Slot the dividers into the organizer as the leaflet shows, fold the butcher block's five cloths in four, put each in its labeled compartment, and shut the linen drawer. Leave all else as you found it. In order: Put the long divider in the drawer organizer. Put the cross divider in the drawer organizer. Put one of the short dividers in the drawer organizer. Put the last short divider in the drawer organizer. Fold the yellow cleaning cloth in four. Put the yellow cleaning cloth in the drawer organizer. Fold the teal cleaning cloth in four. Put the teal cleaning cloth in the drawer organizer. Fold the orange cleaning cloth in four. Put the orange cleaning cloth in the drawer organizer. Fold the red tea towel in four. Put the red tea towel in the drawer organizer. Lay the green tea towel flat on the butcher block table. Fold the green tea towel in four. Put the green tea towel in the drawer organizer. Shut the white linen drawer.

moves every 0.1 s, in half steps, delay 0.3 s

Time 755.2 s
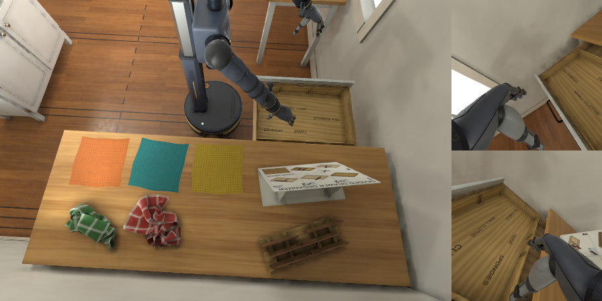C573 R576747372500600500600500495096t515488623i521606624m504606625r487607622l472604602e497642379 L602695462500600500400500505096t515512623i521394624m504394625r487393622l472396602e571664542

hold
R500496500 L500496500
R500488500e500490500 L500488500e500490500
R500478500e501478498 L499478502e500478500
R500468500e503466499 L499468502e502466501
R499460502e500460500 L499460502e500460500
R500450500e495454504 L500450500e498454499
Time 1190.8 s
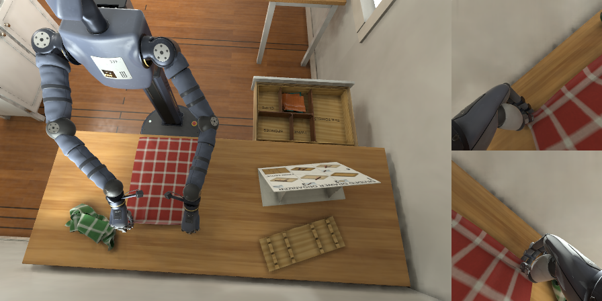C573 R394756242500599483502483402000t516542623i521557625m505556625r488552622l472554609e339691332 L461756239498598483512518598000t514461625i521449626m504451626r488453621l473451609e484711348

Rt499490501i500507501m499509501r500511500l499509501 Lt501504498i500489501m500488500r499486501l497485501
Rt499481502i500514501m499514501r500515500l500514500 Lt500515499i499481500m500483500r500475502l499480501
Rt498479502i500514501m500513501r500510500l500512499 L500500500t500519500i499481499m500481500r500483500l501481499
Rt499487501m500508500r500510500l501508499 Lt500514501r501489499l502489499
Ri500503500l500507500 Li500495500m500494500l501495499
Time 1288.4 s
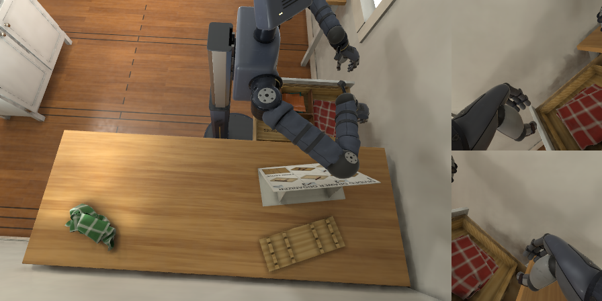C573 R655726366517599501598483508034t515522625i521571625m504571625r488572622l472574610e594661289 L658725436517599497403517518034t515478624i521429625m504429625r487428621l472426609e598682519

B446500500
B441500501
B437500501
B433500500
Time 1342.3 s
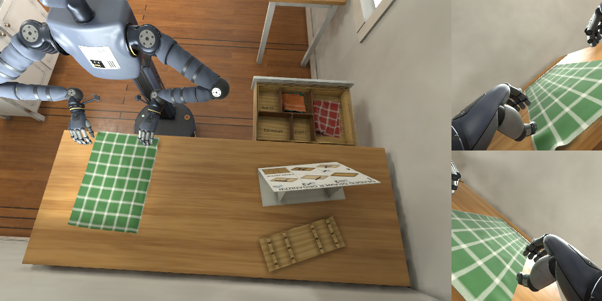C573 R333745341510584447515446417036t515521625i521573625m504573625r488573622l473575610e247694383 L404745340484584449524554581036t515479624i521428625m504427625r488427622l472425609e496695382

R496496423527512503500e522462457 L496498413527490496500
R496504420526512501500e524470461 L494506412525490495500
R494510419526514501500e528480461 L494512412525490495500
R491514420526514501500e530482462 L494514412525490495500
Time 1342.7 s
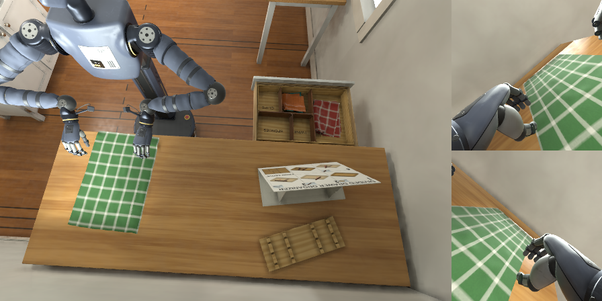C573 R332742326504593463508463407036t515521625i521573625m504573625r488573622l473575610e250686375 L403741323492593465521536591036t515479624i521428625m504427625r488427622l472425609e491686370

R494514426524512500500e532482464 L494512419524490497500
R495512436520510499500 L496512430521492497500
R496510452514508500500 L498510446516494498500
R497506462512506501500 L498506460511496498500
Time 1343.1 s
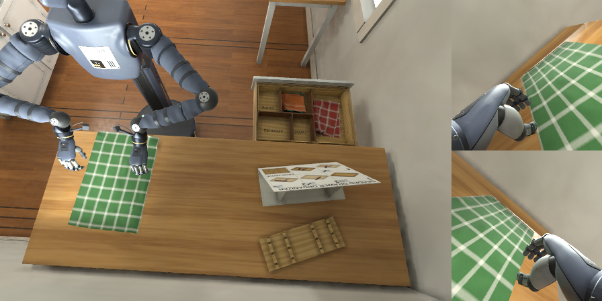C573 R331744307500599484498484401036t515521625i521573625m504573625r488573622l473575610e258679365 L402744302498599485514515598036t515479624i521428625m504427625r488427622l472425609e481681358

R497504472509504501500 L497504472507496497500
R498504482506502499500 L499502480504498498500
R498502492503502499500 L499502490
hold
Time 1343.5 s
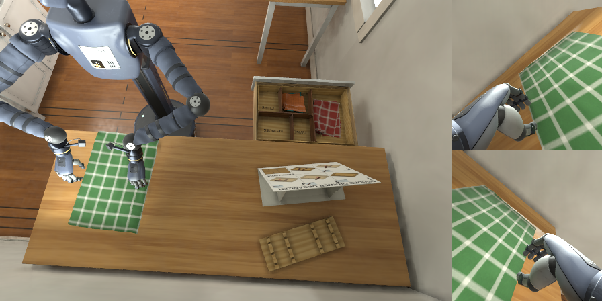C573 R330746298500600495493495400036t515521625i521573625m504573625r488573622l473575610e261679361 L401746292499600496510504599036t515479624i521428625m504427625r488427622l472425609e476680354

hold
hold
hold
R500502500
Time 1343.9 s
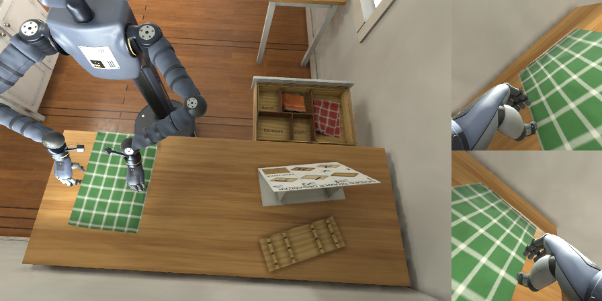C573 R330747296500600498491498400036t515521625i521573625m504573625r488573622l473575610e263678360 L401747290500600498509502600036t515479624i521428625m504427625r488427622l472425609e473680352

hold
R500502500
hold
hold
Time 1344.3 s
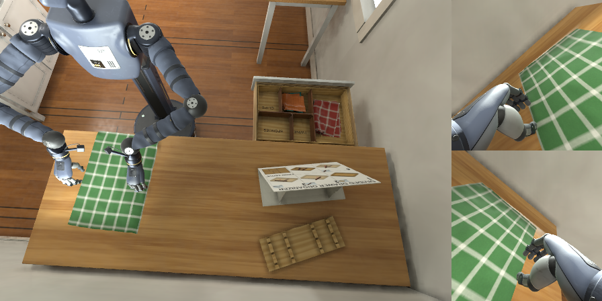C573 R330747296500600497491497400036t515521625i521573625m504573625r488573622l473575610e263679360 L401747290500600498509502600036t515479624i521428625m504427625r488427622l472425609e474680352

hold
R499510502500502500500 L499510497502502501500
R497520501500504500500 L502520494500504500500
R497528501500504500500 L502528494500504500500e494510498
R497532501 L500532493e492510497
R496534502 L500534493e492512497
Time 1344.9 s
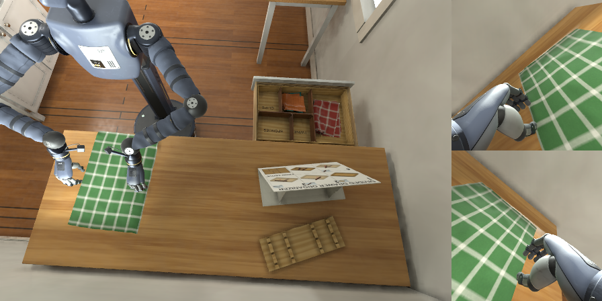C573 R330748296500600497491497400036t515521625i521573625m504573625r488573622l473575610e263679360 L401747290500600498510502600036t515479624i521428625m504427625r488427622l472425609e473680352

R496532499 L501532496
R497528501 L501528498
R499524502 L500524500
R500516500 L500518500
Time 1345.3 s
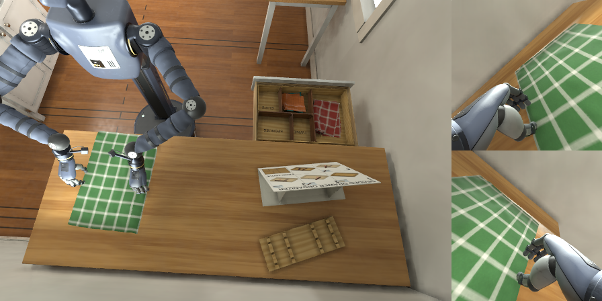C573 R329754296500600498489498401036t515521625i521573625m504573625r488573622l473575610e264683360 L401754288500600499512501599036t515479624i521428625m504427625r488427622l472425609e472682352

R500512500 L501512498
L500506500
R500508500 L500504500
hold
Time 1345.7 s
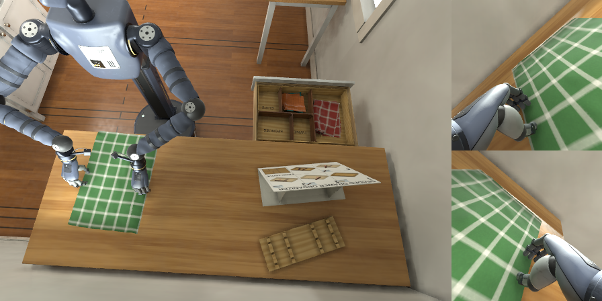C573 R328759296500600498489497401036t515521625i521573625m504573625r488573622l473575610e264685360 L401759288500600498512502599036t515479624i521428625m504427625r488427622l472425609e471685352

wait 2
Rt501505500i500496500m500495500r500495500l500496500 Lt500495500i500505500m500505500r500506500l500505500
R500506500
Ri500496500m500495500r500495500 Li500505500m500505500r500506500l500505500
Rt500505500i500496500m500495500r500495500l500495500 Lt500495500i500505500m500505500r500506499l500505500
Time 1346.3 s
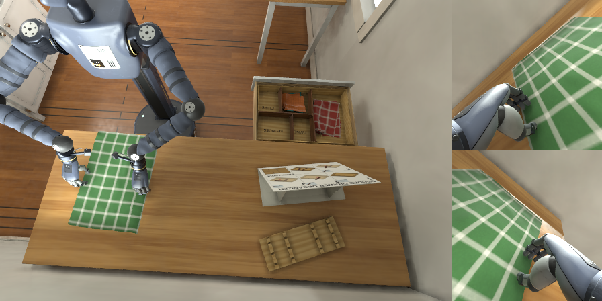C573 R329760296500600498489498401036t514521624i521573625m504573625r488573622l473575610e265686360 L401760288500600498512502599036t515479624i521428625m504427625r488427622l472425609e471686352

Rt500505500i500496500m500495500r500495500 Li500505500m500505500r500506500l500505500
Ri500496500m500494500r500495500l500495500 Lt500495500i500505500m500505500r500506500l500505500
Rt501506500i500496500m500494500r500495500l500494500 Lt500495500i500506500m500505500r500505500l500505500
Rt501506500i500496500m500494500r500495500l500494500 Lt500495500i500506500m500505500r500506500l500505500
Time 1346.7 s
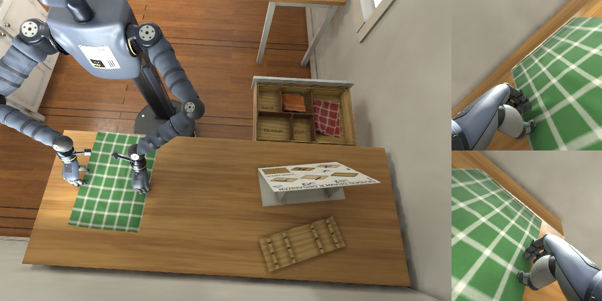C573 R329760296500600498489498401028t515525624i521568625m504567626r488567622l473570610e265686360 L401759288500600498512502599026t515475624i521434626m504433625r488434622l472431609e471686352

Ri500496500m500494500r500495500l500494500 Lt500495500i500506500m500505500r500506500l500505500
Rt500506499i500496500m500494499r500495500l500494500 Lt500494500i500506500m500506500r500505500l500505500
Rt500506499i500496500m500494499r500495500l500494500 Lt500494500i500506500m500506500r500506500l500505500
Rt500506500i500495500m500495500r500494500l500494500 Lt500494500i500507500m500506500r500506500l500506500
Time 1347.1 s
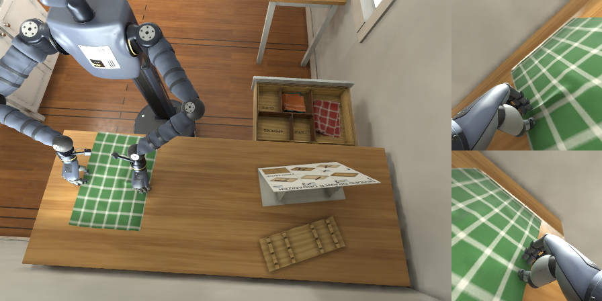C573 R329760296500600498489498401017t515529625i521563625m504560626r488560622l473563610e265686360 L401759288500600498512502599015t515470625i521440626m504439626r488442622l472438609e471686352

Ri500495500m500496500r500494500l500494500 L500506500t500494500i500507499m500506500r500506500l500506500
Rt500505500i500495500m500495500r500494500l500494499 Lt500493499i500506498m500506499l500506500
Rt501507499i500495500m500494499r500495500l500495499 Lt500491499m500506499l500505500
Rt501508499i500495499 Lt501491498m501503499
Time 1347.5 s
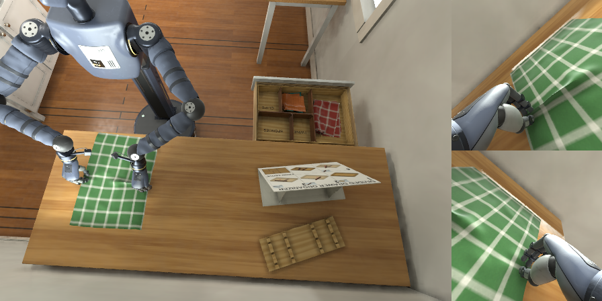C573 R329760296500600497489497401005t514534625i521557625m504553626r487553622l473555610e265686360 L401759287500600498512502599001t515464625i522448626m504447626r488450622l472445609e471686352

Rt501503499i500494499m500498499 Lt501487496i498507498m501504498
Ri500495499 Lt502483494i498509497m501505497
hold
Rt501507499i500500499m500497499
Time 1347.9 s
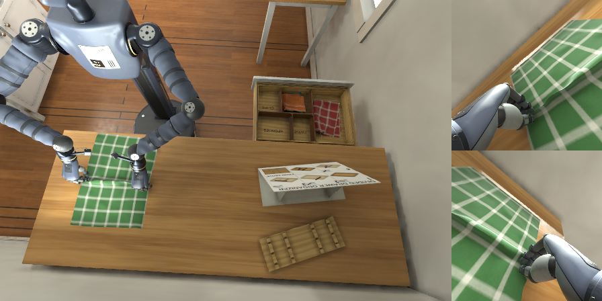C573 R329759296500600497489497401000t515537625i521552625m504550626r487547622l472549609e265686360 L401759287500600498512502599000t514463626i522449626m503449627r488453622l472451610e471686352

Rt501512497i499499499m500496498
Rt501515496i499497499m501495498
Rm501495498
Ri500495498
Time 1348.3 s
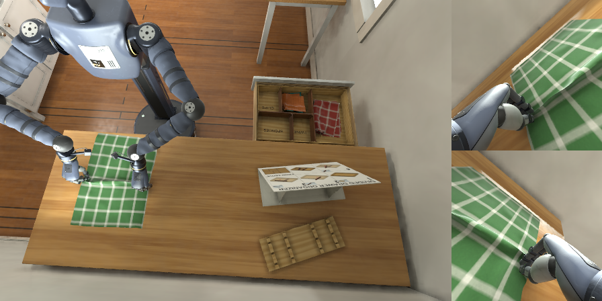C573 R329760296500600497489497401000t515537625i521549625m504550626r487547622l473549609e265686360 L401759287500600498512502599000t514463626i521450626m504449626r488453622l472451609e471686352

Rt502511496i500494497
Rm500496498
hold
Ri499494498
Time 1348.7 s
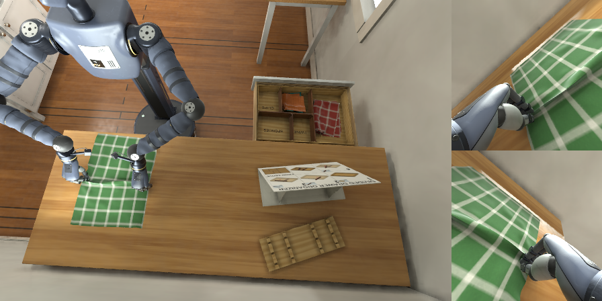C573 R329760296500600497489497401000t514542624i521551626m504548625r487547622l473549609e265686360 L401759287500600498512502599000t514463626i521450626m504449626r488453622l472451609e471686352

hold
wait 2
R500498500503500499500t502509497m500498499e499490497
R498490499t502502498i500500499m500504500r499506500l499506501
R499480497t501489500i500513501m500511501r499516501l498513501
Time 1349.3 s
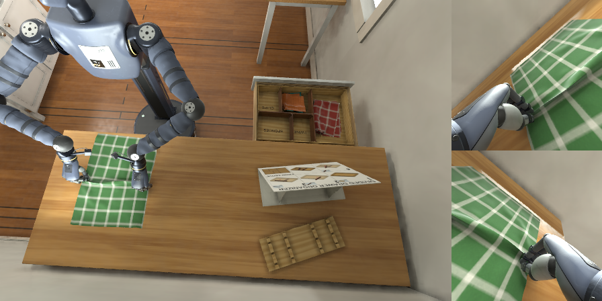C573 R329760296500600497489497401000t514544623i521551625m504547625r487547622l473549609e265686360 L401759287500600498512502599000t514463626i521450626m504449626r488453622l472451609e471686352

R499474494t501481501i501517500m499520501r499524502l499519501
R499476490t500481502m500516501r500517500l501518500
R501480488i500509499m500513500r501510499l502509499
R501486488r501503498l501506499
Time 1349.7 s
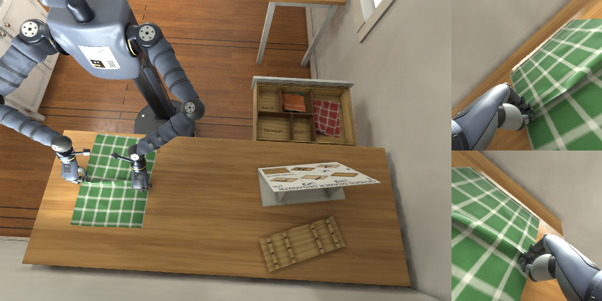C573 R328757296500600498489498401001t515539623i521557626m504554625r486557623l471557610e264683360 L401759287500600498512502599000t514463626i521450626m504449626r488453622l472451609e471686352

R499492490i499502500
R500498493
hold
hold
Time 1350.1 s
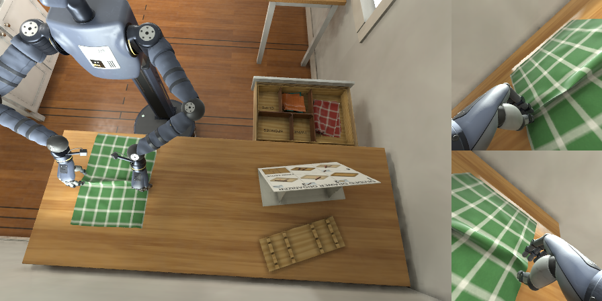C573 R328753294500600498489498401030t515524625i522569625m504569625r487571622l473571609e264682359 L401759287500600498512502599000t514463626i521450626m504449626r488453622l472451609e471686352

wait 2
R499510502t500498500i500503500m500503500r500502500l500502500
R498520506
R498526506i500502500r500502500
R499526504
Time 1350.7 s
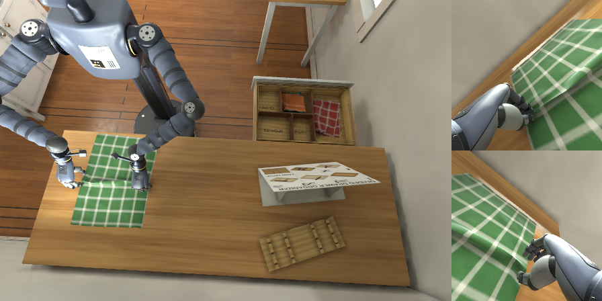C573 R328753293500600498489498401032t515523625i521570625m504570625r487571621l472573609e265682359 L401759287500600498512502599000t514463626i521450626m504449626r488453622l472451609e471686352

R501524503
R502518501e505500496
R501512498e505498496
hold
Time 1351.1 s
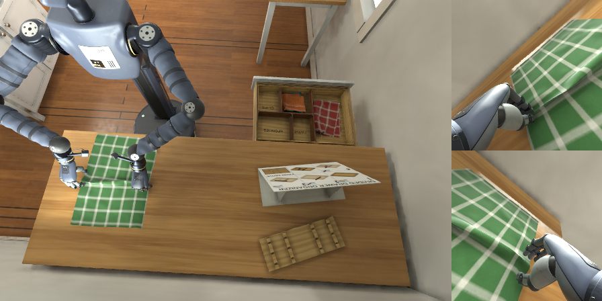C573 R328758294500600498489498401036t515522625i521573625m504573626r487573621l473575609e265685360 L401759287500600498512502599000t514463626i521450626m504449626r488453622l472451609e471686352

R500508500t501500500
hold
hold
Rt501506500i500495500m500495500r500495500l500495500
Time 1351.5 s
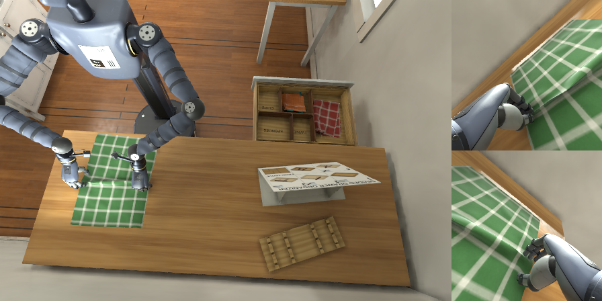C573 R328760294500600498489498401037t514521624i521573625m504573625r487573621l473575609e265684359 L401759287500600498512502599000t514463626i521450626m504449626r488453622l472451609e471686352

hold
Ri500495500m500495500r500495500l500495500
Rt501506500i500494500m500494500r500495500l500495500
Ri500494500r500495500l500495500
Rt501506500i500494500m500494500r500495500l500495500
Rt501506500i500494500m500494500r500495500l500495500
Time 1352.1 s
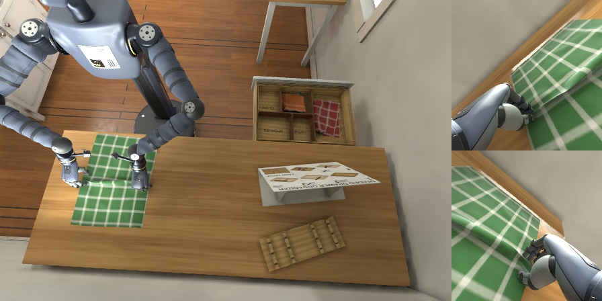C573 R328760294500600498489498401029t514524625i521568626m504568625r487569621l473570609e265684359 L401759287500600498512502599000t514463626i521450626m504449626r488453622l472451609e471686352

Rt500506500i500494500m500494500r500495500l500495500
Rt500507500i500494500m500494500r500495500l500495500
Rt500507500i500494500m500494500r500495500l500495500
Rt500508499i500494500m500494500r500495500l500495500
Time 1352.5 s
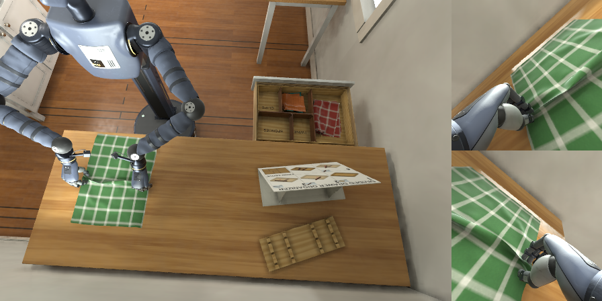C573 R329760294500600498489498401016t515529625i521560626m504561626r487562622l472563609e265684359 L401759287500600498512502599000t514463626i521450626m504449626r488453622l472451609e471686352

Rt501509499i500493499m500494499r500495500l500495500
Rt500509499i500492498m500494499r500495500l500495500
Rt500504499i500493498m500494499r500495500l500495500
Rt500506498i500497499m501498499r500494500l500494500
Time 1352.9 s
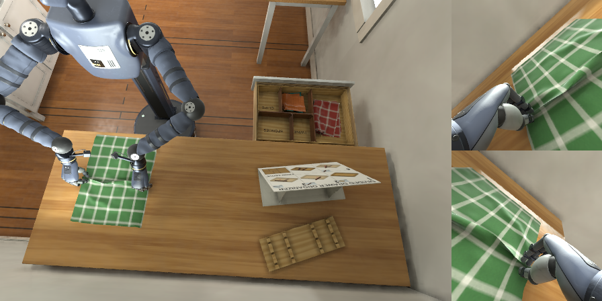C573 R329759294500600498489498401006t515533625i521555626m504555626r487556622l472558609e265684359 L401759287500600498512502599000t514463626i521450626m504449626r488453622l472451609e471686352

Rt501511497i499495499m501498499
Rt501516495i499493497m501497498
Rt501518495i499492497m500496498
hold
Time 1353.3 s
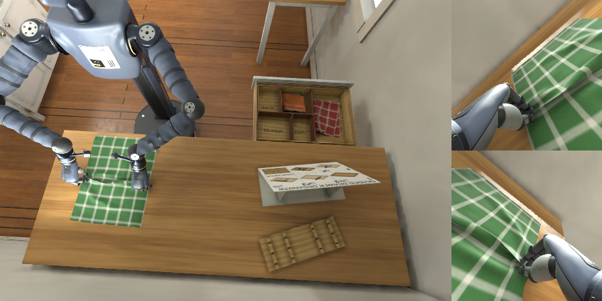C573 R329759294500600498489498401002t515534626i522551626m503551626r487550622l472551609e265684359 L401759287500600498512502599000t514463626i521450626m504449626r488453622l472451609e471686352

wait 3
R497502501t501519493i498490496m501494497 L502498501t502480493i499510496m501506497
R497494501t502520493i498489496 L502490501t502479492i499511496
R497482501 L501478498
R497468501 L501466498
